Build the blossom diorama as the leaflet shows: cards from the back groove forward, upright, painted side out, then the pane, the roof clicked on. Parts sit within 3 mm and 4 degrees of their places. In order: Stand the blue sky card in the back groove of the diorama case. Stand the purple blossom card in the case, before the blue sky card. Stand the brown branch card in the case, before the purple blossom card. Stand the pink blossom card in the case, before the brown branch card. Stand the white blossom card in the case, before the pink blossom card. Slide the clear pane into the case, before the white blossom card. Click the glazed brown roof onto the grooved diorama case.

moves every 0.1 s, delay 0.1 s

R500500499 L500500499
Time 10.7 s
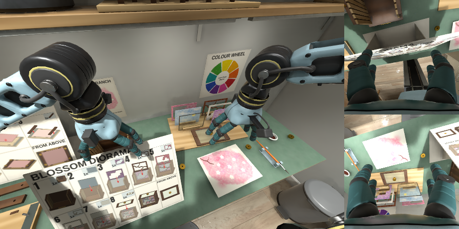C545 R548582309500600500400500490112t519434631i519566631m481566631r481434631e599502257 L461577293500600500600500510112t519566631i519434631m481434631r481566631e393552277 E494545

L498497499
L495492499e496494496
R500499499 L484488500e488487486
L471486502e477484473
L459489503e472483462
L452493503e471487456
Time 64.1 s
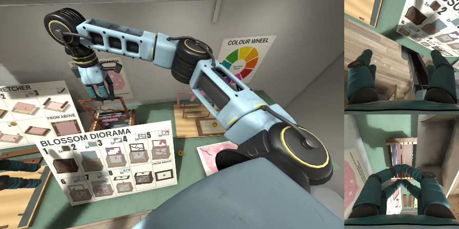C551 R438579338500600498515498401000t519495629i519506630m481506630r481495631e513541332 L415569257500600500580500561112t519566631i519434631m481434631r481566631e385541193 E464551

R502504503
R502505501
R502506500
R501506500
R501506500
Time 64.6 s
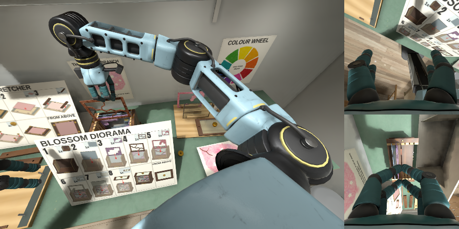C551 R438581339500600498515498401000t519495629i519506630m481506630r481495631e513542332 L415569257500600500580500561112t519566631i519434631m481434631r481566631e385541193 E464551

Rt500522486i500461467m500462467
R502503499
R502501499
hold
hold
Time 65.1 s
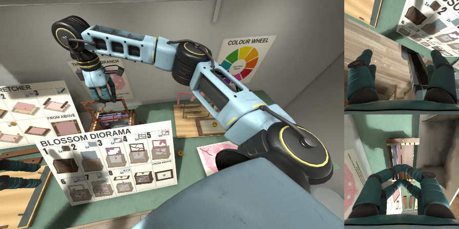C551 R438583339500600498515498401000t519495629i519506630m481506630r481495631e513543332 L415569257500600500580500561112t519566631i519434631m481434631r481566631e385541193 E464551

R501504500
R501510500500499500500
R501521500
R502530500
R502538499
R502542500500500501500
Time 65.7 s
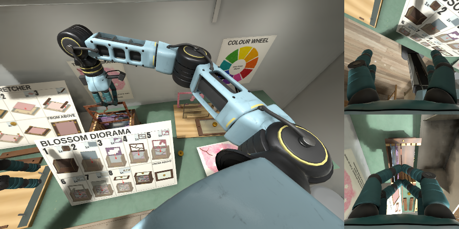C551 R438590339500600498515498401000t519495629i519506630m481506630r481495631e514547333 L415569257500600500580500561112t519566631i519434631m481434631r481566631e385541193 E464551

R502542500
R502539500
R502531499
R501522499
R501513499
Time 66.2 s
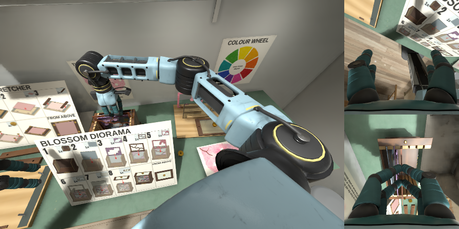C551 R438606339500600498515498401000t519495629i519506630m481506630r481495631e515554334 L415569257500600500580500561112t519566631i519434631m481434631r481566631e385541193 E464551

hold
hold
R501500500
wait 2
Rt500512494i500477486m500478486r500522487
Rt500499500i500499500m500500499r500501500
Rt500498500i500502500m500502500r500498500
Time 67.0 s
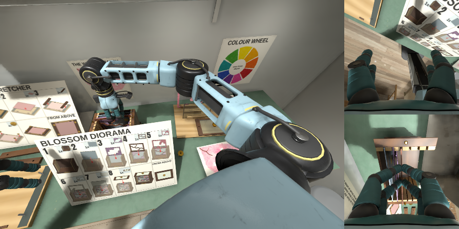C551 R438609339500600498515498401000t519494630i519507631m481507630r481494631e515555334 L415569257500600500580500561112t519566631i519434631m481434631r481566631e384541193 E464551

Rt500496500i500504500m500504500r500496500
Rt500490500i500510499m500509500r500488499
Rt500489501i500511499m500510500r500487499
Rt500493501i500508500m500507500r500491500
hold
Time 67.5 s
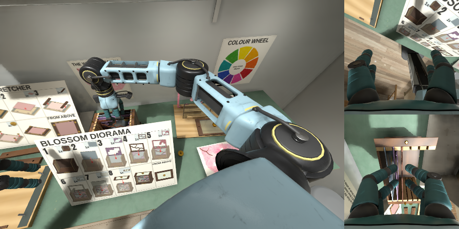C551 R438609339500600498515498401019t519483631i519517630m481517631r481482631e515555334 L415569257500600500580500561112t519566631i519434631m481434631r481566631e385541193 E464551

hold
hold
R502494499t500498500i500501500m500502500r500499500
R502487500
R506478502
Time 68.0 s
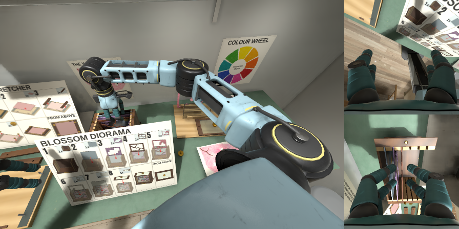C551 R438608339500600498515498401021t519482631i519519631m481519631r481481631e515555334 L415569257500600500580500561112t519566631i519434631m481434631r481566631e385541193 E464551

R511473505
R523476511
R535484517
R547493523500501500500
R556498528
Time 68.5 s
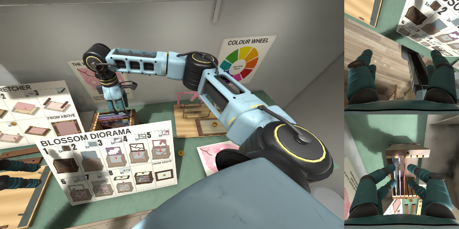C551 R446599343499600498515498401023t519480631i519519631m481520631r481481631e521551337 L415569257500600500580500561112t519566631i519434631m481434631r481566631e385541193 E464551

R561501531500502499500
R563502532
R563503531
R564504531500501499500
R564504531
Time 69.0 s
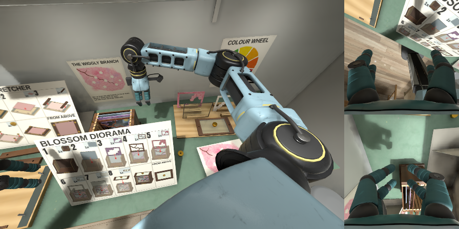C551 R473600358499600498513499401023t519480631i519519631m481520631r481481631e548552341 L415569257500600500580500561112t519566631i519434631m481434631r481566631e384541193 E464551

R563503531501502499500
R563502531
R562502531
R562503531500502499500
R562503531
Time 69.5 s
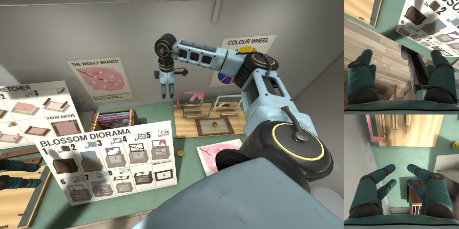C551 R499602372499600499511499401023t519480631i519519631m481520631r481481631e567553338 L415569257500600500580500561112t519566631i519434631m481434631r481566631e384541193 E464551

R562503531
R562502531501501499500
R560502530
R557503528501502499500
R547508523
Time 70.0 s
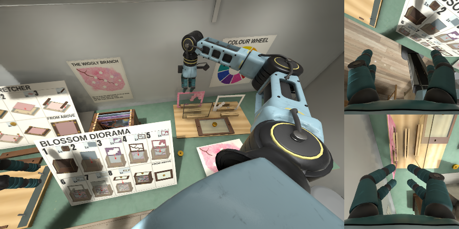C551 R524603385500600499509499400023t519480631i519519631m481520631r481481631e579553333 L415569257500600500580500561112t519566631i519434631m481434631r481566631e384541193 E464551

R536514517501501500500
R523517510
R512516504
R505510501
hold
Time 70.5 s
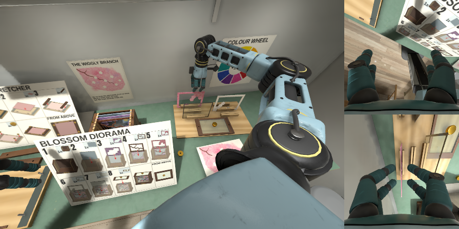C551 R534609390500600500509500400023t519480631i519519631m481520631r481481631e582554331 L415569257500600500580500561112t519566631i519434631m481434631r481566631e384541193 E464551

hold
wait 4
R498499498
hold
hold
hold
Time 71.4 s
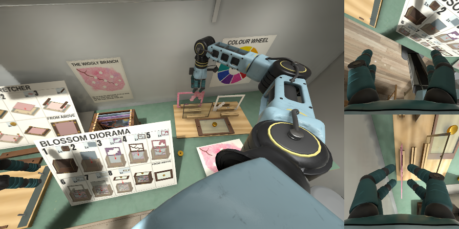C551 R533609390500600500508500400023t519480631i519519631m481520631r481481631e582554331 L415569257500600500580500561112t519566631i519434631m481434631r481566631e384541193 E464551

hold
R500502499
R501506498
R501510498e500497501
R501512498e499500500
R501512498e499501501
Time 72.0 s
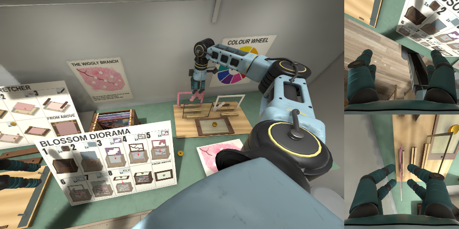C551 R533612390500600500509500400023t519480631i519519631m481520631r481481631e582554331 L415569258500600500580500561112t519566631i519434631m481434631r481566631e384541193 E464551

R501510498e499502501
R501506498
hold
hold
hold
R500500499500500499500t500504500i500496500m500496500r500505500
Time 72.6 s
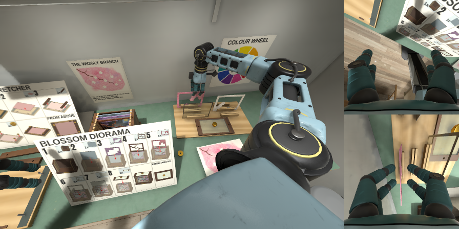C551 R534615390500600500508500400023t519480631i519519631m481520631r481481631e582554331 L415569257500600500580500561112t519566631i519434631m481434631r481566631e384541193 E464551

hold
Rt500504500i500496500
Rt500504500i500496500m500496500r500505500
Rt500504500i500496500m500496500r500505500
Rt500504500i500496500r500505500
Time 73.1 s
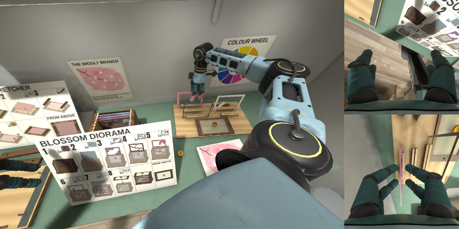C551 R534615390501600500508500400011t519486631i519514631m481515631r481487631e582554331 L415569257500600500580500560112t519566631i519434631m481434631r481566631e384541193 E464551

Rt500504500i500496500m500496500r500505500
Rt500504500i500496500m500496500r500505500
Rt500504500i500496500r500505500
Rt500504500i500496500m500496500r500505500
Rt500504500i500496500m500496500
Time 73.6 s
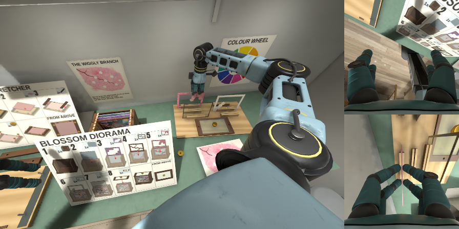C551 R534615390501600500508500400001t519492631i519509631m481510631r481493631e582554331 L415569257500600500580500561112t519566631i519434631m481434631r481566631e384541193 E464551

Rt500504500i500501500m500496500r500500499
R500498499t500505497i500491495m500492496r500510495
R500492499t500515491i500475485m500476486r500526484
R500484499t500524483i500462471m500464472r500538470
R500471498t500525482i500461469m500463470r500539467
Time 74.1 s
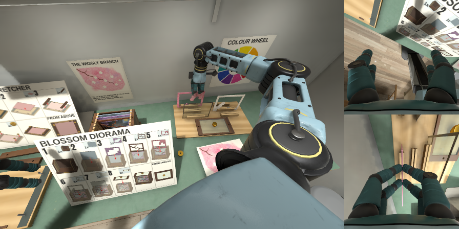C551 R534614390501600500508500400000t519495630i519507630m481508630r481495631e582554331 L415569258500600500580500561112t519566631i519434631m481434631r481566631e384541193 E464551

R500458498t500524483m500463470r500538468
R500445498
R500438499t500523484
R499437499500500500500
R499441499
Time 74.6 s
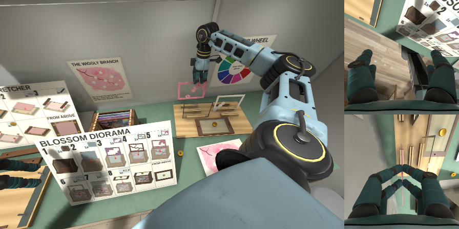C551 R534592390500600500508500400000t519496629i519507630m481507630r481496630e581550331 L415569257500600500580500561112t519566631i519434631m481434631r481566631e384541193 E464551

R500453498
R500467498
R500481499
R500491499
hold
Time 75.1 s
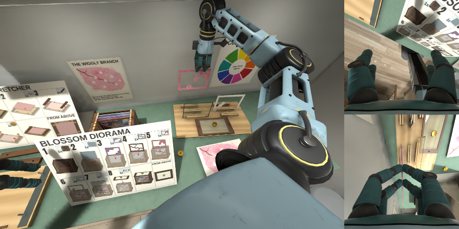C551 R534579390500600500508500400000t519496629i519507630m481507630r481496630e579547333 L415569258500600500580500560112t519566631i519434631m481434631r481566631e384541193 E464551

hold
hold
R496499496
R490499493
R479499487
R469499481500499500500
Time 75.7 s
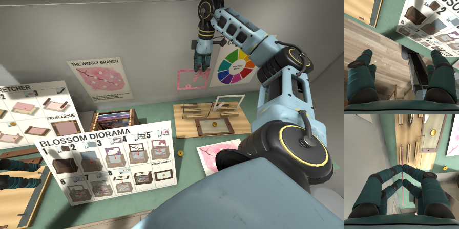C551 R532579389500600500508500400000t519496629i519507630m481507630r481496630e579547333 L415569257500600500580500561112t519566631i519434631m481434631r481566631e384541193 E464551

R459499474
R451499470499498500500e485497507
R445499467t500523485m500463469
R442499465499498501500
R442499465
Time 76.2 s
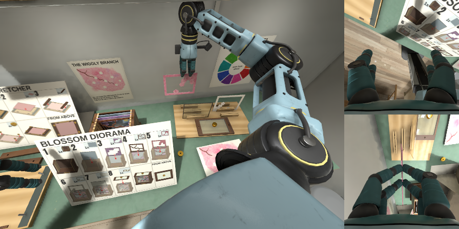C551 R511579376501600500510500401000t519496629i519507630m481507630r481496630e571547336 L415569257500600500580500561112t519566631i519434631m481434631r481566631e384541193 E464551

R442499465499499501500
R442499465499499501500
R442500465499499501500
R442500464499498501500e457496508
R442500464e454495506
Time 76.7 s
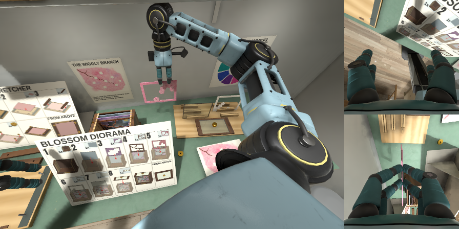C551 R486579362500600499512499401000t519496629i519507630m481507630r481496630e556546340 L415569257500600500580500561112t519566631i519434631m481434631r481566631e384541193 E464551

R442499465499498501500e453494503
R442499465
R443499465499498501500
R443499465
R443500466
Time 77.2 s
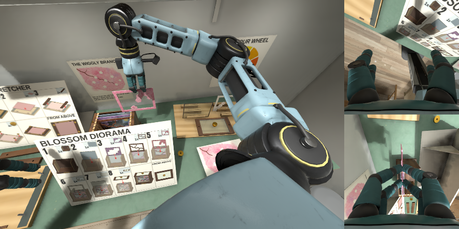C551 R462578347500600498515498401000t519496629i519507630m481507630r481496630e536543340 L415569257500600500580500561112t519566631i519434631m481434631r481566631e384541193 E464551

R444500467
R450501469
R457500473
R469500480
R479500487
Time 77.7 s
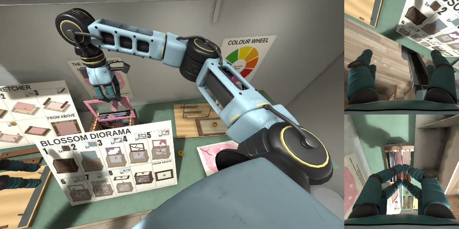C551 R443579336501600497515497401000t519496629i519507630m481507630r481496630e519542335 L415569257500600500580500561112t519566631i519434631m481434631r481566631e385541193 E464551

R489500493
Rt500522486m500462468
hold
hold
hold
hold
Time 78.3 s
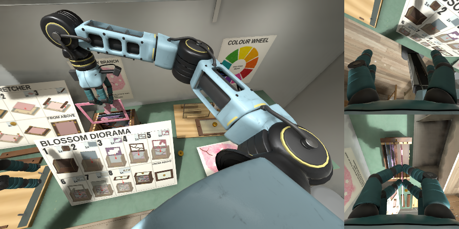C551 R439579333500600498515498401000t519496629i519507630m481507630r481496630e514541332 L415569257500600500580500561112t519566631i519434631m481434631r481566631e385541193 E464551

hold
R503500500
hold
R503500500
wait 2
R502499500
hold
R502499501
R502500502
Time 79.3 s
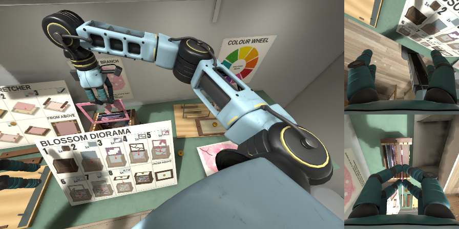C551 R439579334500600498515498401000t519496629i519507630m481507630r481496630e514541333 L415569257500600500580500561112t519566631i519434631m481434631r481566631e385541193 E464551

R502501504500499500500
R502502505
R502503504
R502505503
R502506501
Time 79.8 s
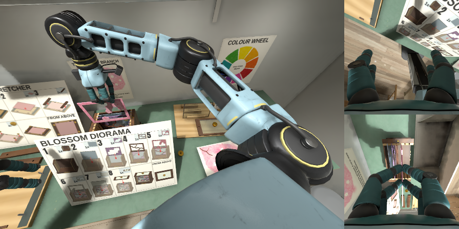C551 R439580335500600497516497401000t519496629i519507630m481507630r481496630e514542333 L415569257500600500580500561112t519566631i519434631m481434631r481566631e385541193 E464551

R502506500
R501505500
R501505499
R501504499
hold
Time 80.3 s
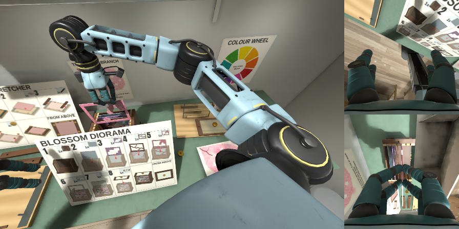C551 R439582336500600497516498401000t519496629i519507630m481507630r481496630e515543333 L415569257500600500580500561112t519566631i519434631m481434631r481566631e385541193 E464551

R502501500t500521487i500462469m500462467
hold
hold
hold
R501504499
R501510499
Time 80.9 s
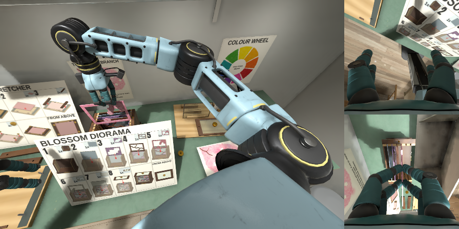C551 R439583336500600498516498401000t519496629i519507630m481507630r481496630e515543333 L415569257500600500580500561112t519566631i519434631m481434631r481566631e385541193 E464551

R501521499
R501530500
R501537500
R502541499
R502542499
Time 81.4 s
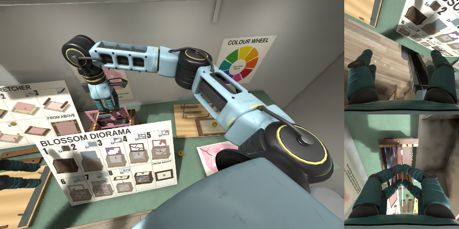C551 R439596336500600497516497401000t519496629i519507630m481507630r481496630e516549334 L415569257500600500580500561112t519566631i519434631m481434631r481566631e385541193 E464551

R502539499500500501500
R501531499
R501522499
R501512499
hold
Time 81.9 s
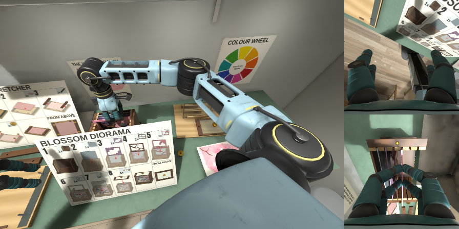C551 R439608335499600497516497401000t519496629i519507630m481507630r481496630e516555334 L415569257500600500580500561112t519566631i519434631m481434631r481566631e384541193 E464551

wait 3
Rt500511494i500478487m500478486r500522486
Rt500501500i500501500m500499500r500499500
Rt500498500i500502500m500502500r500498500
Rt500496500i500504500m500504500r500496500
Rt500490500i500509500m500509500r500488500
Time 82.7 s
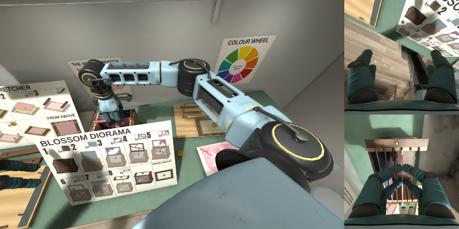C551 R439609335499600497516498401001t519493630i519510631m481510631r481493631e516555335 L415569257500600500580500561112t519566631i519434631m481434631r481566631e384541193 E464551

Rt500488501i500510500m500511500r500487500
Rt500492501i500507500m500506500r500491500
hold
hold
hold
R502494500t500498500i500501500m500501500r500499500
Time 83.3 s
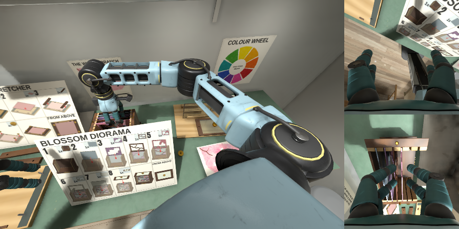C551 R439609335499600497516498401020t519482631i519518631m481518631r481482631e516555335 L415569257500600500580500561112t519566631i519434631m481434631r481566631e385541193 E464551

R502487500
R506478501r500499500
R513473503r500499500
R526476507
R540485512
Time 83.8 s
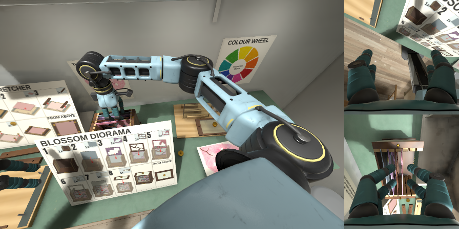C551 R443601336499600498516498401022t519481631i519519631m481519631r481481631e520552336 L415569257500600500580500561112t519566631i519434631m481434631r481566631e385541193 E464551

R553493516500501500500
R562498519
R568500519
R570502519499501499500
R570502519
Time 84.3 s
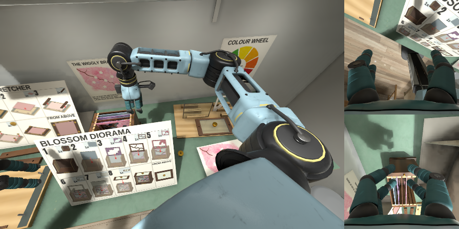C551 R467599344498600498515498401022t519481631i519519631m481519631r481481631e544552341 L415569257500600500580500561112t519566631i519434631m481434631r481566631e384541193 E464551

R569502520500501498500
R569502520500501498500
R569502520
R569502520500501499500
R569502520500501499500
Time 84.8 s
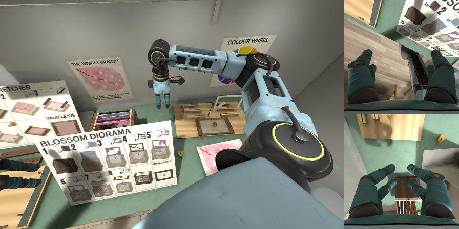C551 R495600353499600498513498401022t519481631i519519631m481519631r481481631e570553337 L415569257500600500580500561112t519566631i519434631m481434631r481566631e384541193 E464551

R569502519500502499500
R569502519
R569502519
R569502519501501499500
R568502519
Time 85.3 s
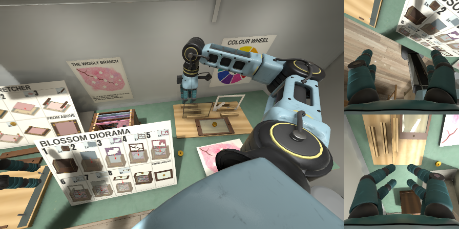C551 R523601362499600498512499401022t519481631i519519631m481519631r481481631e590552325 L415569258500600500580500561112t519566631i519434631m481434631r481566631e384541193 E464551

R568502519501501499500
R568502519
R568501520
R568501520501501499500
R568501519e514499481
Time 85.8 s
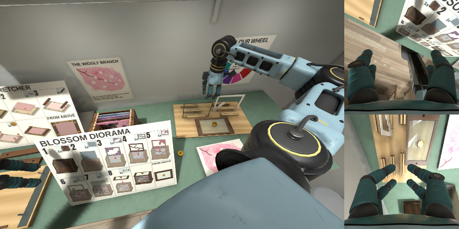C551 R551602372499600499511499401022t519481631i519519631m481519631r481481631e601550313 L415569258500600500580500561112t519566631i519434631m481434631r481566631e384541193 E464551

R568501519501502499500e512500484
R567501519e508501488
R566501518e505500492
R562503517501501499500e502500497
R552508514e501501499
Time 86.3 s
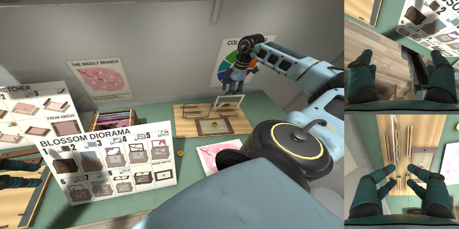C551 R579603380499600499509499400022t519481631i519519631m481519631r481481631e604550308 L415569258500600500580500561112t519566631i519434631m481434631r481566631e384541193 E464551

R540513511
R525516507
R513516503
R505511501
hold
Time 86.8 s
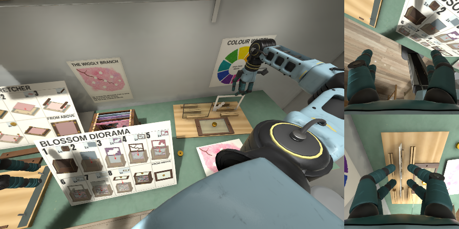C551 R591611383499600500506500400022t519481631i519519631m481519631r481481631e603552307 L413571261500600500581500559112t519566631i519434631m481434631r481566631e380543197 E464551

hold
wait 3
R499499498
R498499498
R497499498
hold
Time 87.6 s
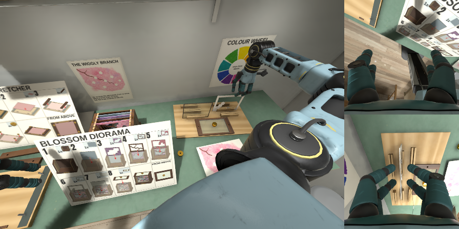C551 R590610384500600500508500400022t519481631i519519631m481519631r481481631e604550308 L415569258500600500580500561112t519566631i519434631m481434631r481566631e384541193 E464551

hold
hold
hold
R501504499
R501509499
R501513499
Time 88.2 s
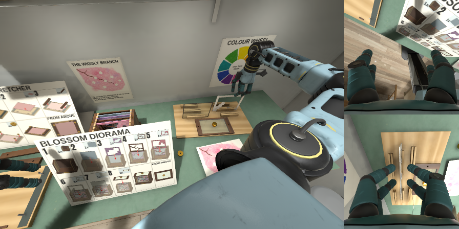C551 R589610384500600500508500400022t519481631i519519631m481519631r481481631e604550309 L415569258500600500580500561112t519566631i519434631m481434631r481566631e384541193 E464551

R501514499500500499500
R501510498
hold
hold
hold
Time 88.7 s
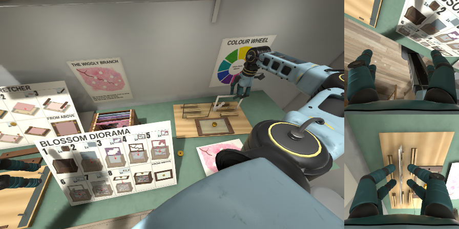C551 R591618383500600500506500400022t519481631i519519631m481519631r481481631e603553308 L413571261500600500581500559112t519566631i519434631m481434631r481566631e380543197 E464551

R500499499t500504500i500496500m500496500r500505500
hold
hold
Rt500504500i500496500m500496500r500505500
Rt500504500i500496500m500496500r500505500
Rt500504500r500505500
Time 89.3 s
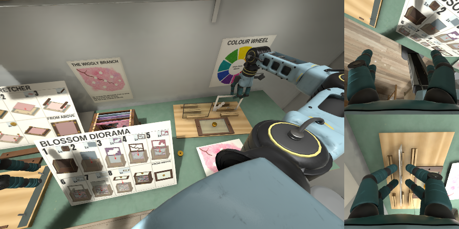C551 R590615384500600500508500400014t519485631i519515631m481515631r481485631e604550309 L415569258500600500580500561112t519566631i519434631m481434631r481566631e384541193 E464551

Rt500504500i500496500m500496500r500505500
Rt500504500i500496500m500496500r500505500
Rt500504500r500505500
Rt500504500i500496500m500496500r500505500
Rt500504500i500496500m500496500
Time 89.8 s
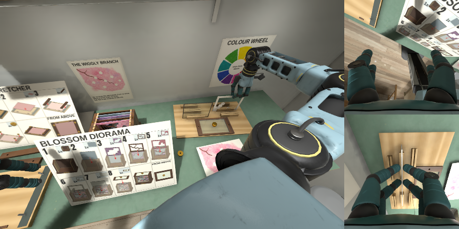C551 R590615384500600500508500400002t519492631i519510631m481510631r481493631e604550309 L415569258500600500580500561112t519566631i519434631m481434631r481566631e384541193 E464551

Rt500504500i500498500m500501500r500500499
Rt500509495i500485492m500485492r500517491
Rt500519488i500471480m500470480r500531478
Rt500525481i500461468m500461468r500539467
Rt500524483i500463470m500462470r500537469
R500498498
